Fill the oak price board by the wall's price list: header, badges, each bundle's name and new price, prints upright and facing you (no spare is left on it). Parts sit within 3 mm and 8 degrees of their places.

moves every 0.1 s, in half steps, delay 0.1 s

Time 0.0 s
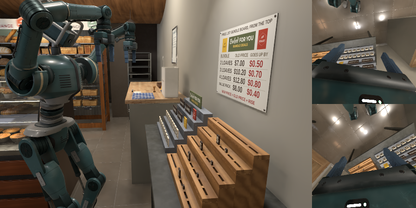C513 R442503498501600500527500596110e397462438 L461506586500600500528500596110e406468635

hold
R500494500 L500494500
R500480500e500482500 L500480500e500482500
R500464500e500464500 L500464500e500464500
R500454500e500454500 L500454500e500454500
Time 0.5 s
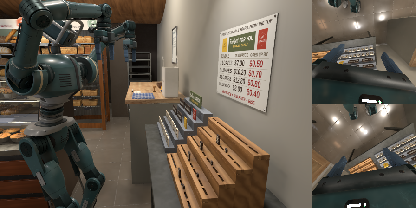C513 R442500498501600500527500596110e397461439 L461503586500600500528500596110e406466635

R500452500e500456502 L500452500e500454498
R500456500e500458500 L500456500e500458500
R500470500e500462498 L500470500e500464504
hold
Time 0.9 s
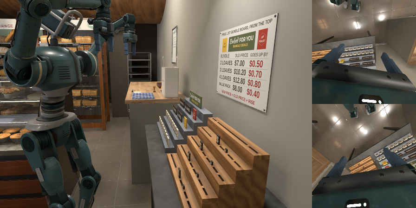C513 R442490498501600500527500596110e397452439 L461493586500600500528500596110e406456635

hold
hold
hold
hold
hold
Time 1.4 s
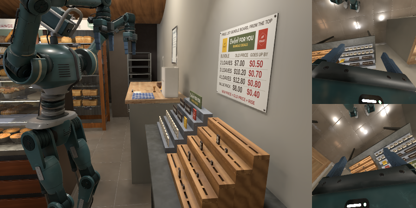C513 R442490498501600500527500596110e397449438 L461493586500600500528500596110e407454635

B504497499
B510493498
B517489497
B523484495
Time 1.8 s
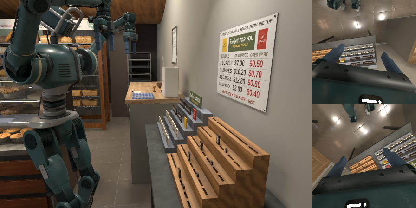C513 R443489495501600500528500596110e398449437 L463493583501600500528500596110e408454634

B529480494
B535476493
B540473491
B544469490
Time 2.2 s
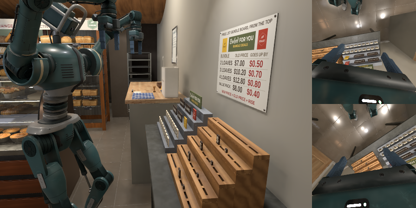C513 R453489481501600500530500596110e405449425 L474493569501600500530500595110e419454622

B548467490
B551465490
B553463489
B554462488
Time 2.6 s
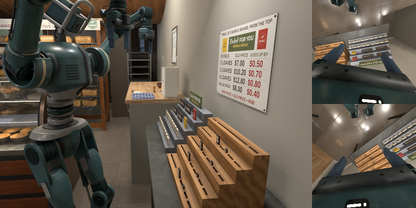C513 R467490458501600500532500595110e418449404 L491493545501600500533500594110e437454600

B556461488
B556461488
B555462488
B553463489
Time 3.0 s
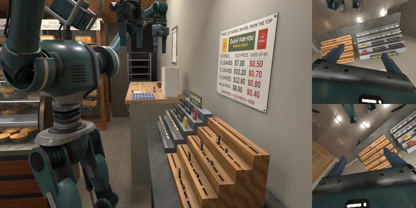C513 R483490431501600500536500593110e431449379 L510493517500600500536500593110e458454575

B550465490
B547467490
B543470490
B539473492
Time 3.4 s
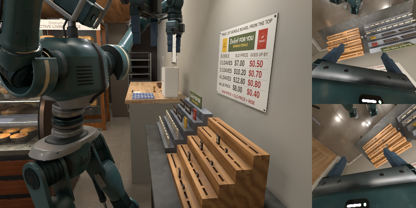C513 R496490407501600500539500592110e443449356 L526493492500600500539500592110e476454550

B534477493
B529481494
B523485495
L498500502 B516489497
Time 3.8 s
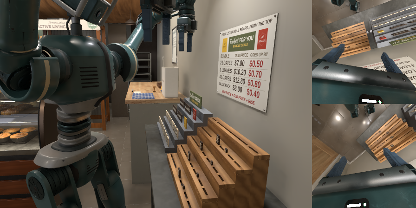C513 R504490391501600500541500591110e451449340 L536493475500600500541500591110e488454533

B509493498
hold
hold
hold
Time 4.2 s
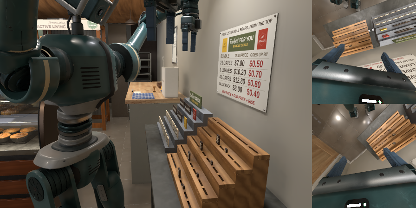C513 R506490387501600500541500591110e453449335 L538493471500600500542500591110e492454528

hold
hold
hold
hold
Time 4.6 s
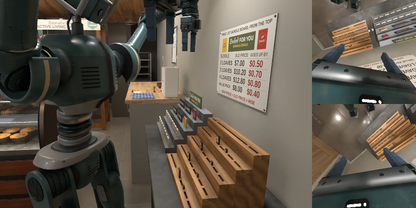C513 R506490387501600500541500591110e453449335 L538493471500600500542500591110e491454528

hold
E512500
E539499
E570498
E593498
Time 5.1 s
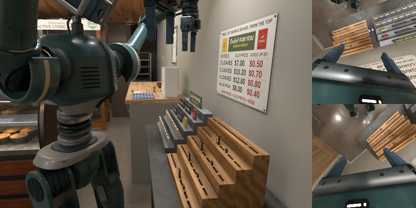C513 R506490387501600500541500591110e453449335 L538493471500600500542500591110e491454528

E597498
E578498
hold
hold
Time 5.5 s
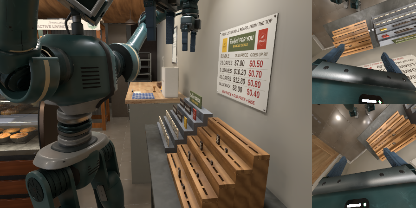C513 R506490387501600500541500591110e453449335 L538493471500600500542500591110e491454528

hold
hold
hold
hold
hold
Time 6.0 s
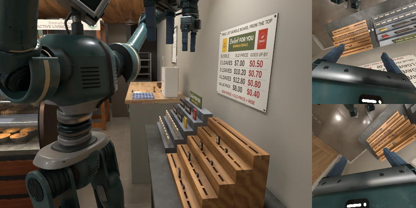C513 R506490387501600500541500591110e453449335 L538493471500600500542500591110e491454528

R489500496 L503506510500504500460
R476500491 L507512522500508500460
R464500488 L513522544500516500460
R454500485 L521532564500524500460
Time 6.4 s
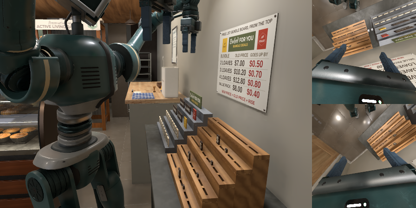C513 R503490386501600500541500591110e451449333 L539495474501600500546500589095e492456530

R449500483 L526542583500530500460e499564549
R451500481 L529546592500534500460e484554543
R459500484 L528548594500536500460e473542537
R470500489 L530548595502538501460e470528527
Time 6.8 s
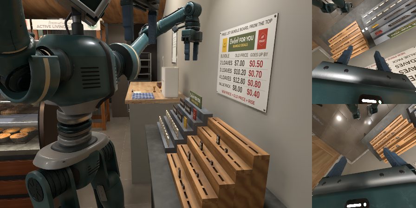C513 R492490382501600500541499591110e443450327 L544504492500600499565501576059e491468540

R485498494 L531550598503538499467e465512519
L532550600503536499500e468512516
R500500500 L530548601501536498500e483526517
L531548599500536500500e491534518
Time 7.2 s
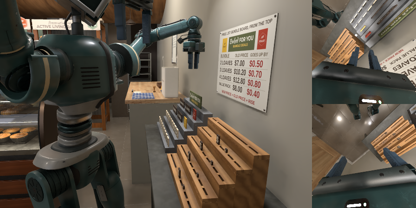C513 R489490381501600500541500591110e440450325 L551514513500600499583500556023e485473545

L531548599503536499500e497530514
L532548600503536499500e503526510
L531548599501536498500
L531550599501536498500
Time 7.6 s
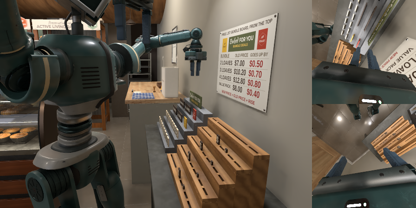C513 R489490381501600500541500591110e440450325 L557525534500600499595500531022e484481548

L530550595503532499500
L529550588503526499500
R500500500 L522554566
L512554541501504498500
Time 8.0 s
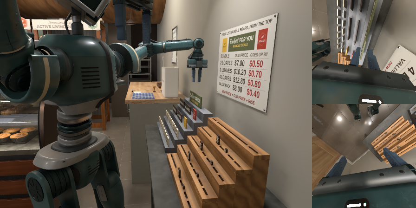C513 R490490381501600500541500591110e440450325 L563536553500600499600500510022e488487549

L506540524
L502524511
L501512503502500501500
L500504500
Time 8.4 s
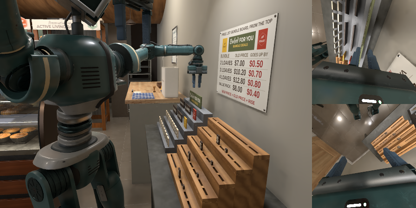C513 R489490381501600500541500591110e440450325 L564544557500600500600500509022e490490549

hold
hold
hold
L499504504
L495510507
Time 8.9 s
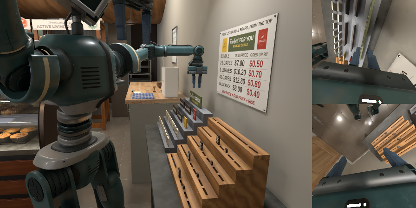C513 R489490381501600500541500591110e440450325 L564544557500600500600500509022e490490549

L493518506500498500500
L494526504
L497538503
L499544502
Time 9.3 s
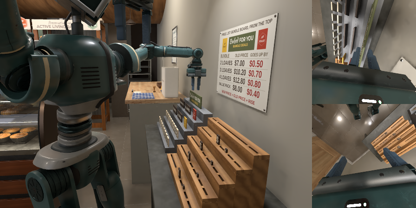C513 R489490381501600500541500591110e440450325 L563549559500600500600500510022e489489549

L502540501
L500532500
L500524500501500498500
L500516500501500498478
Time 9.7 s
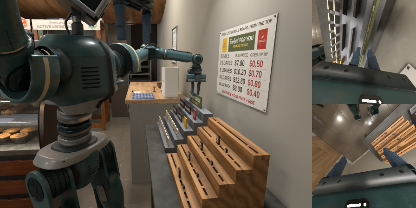C513 R489490381501600500541500591110e440450325 L563557559500600500600500510022e490491549

L500508500
hold
L501502498
hold
